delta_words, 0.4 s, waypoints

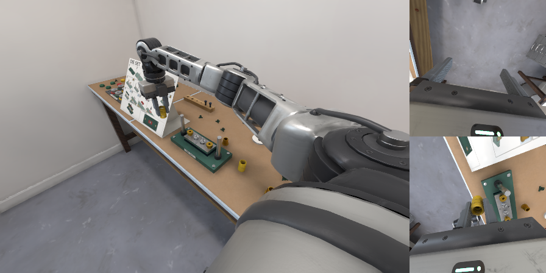R -164 307 518, 0 100 0, 79 0 62, 26. L -424 121 66, 0 100 0, -70 0 -72, 110. Base. Head -46 40. Camera 1264, 0 64 76, 100 0 0

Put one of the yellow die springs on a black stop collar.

R right 134 down 3 near 67 ccw 5 close 25 L right 0 B500500500 E500500
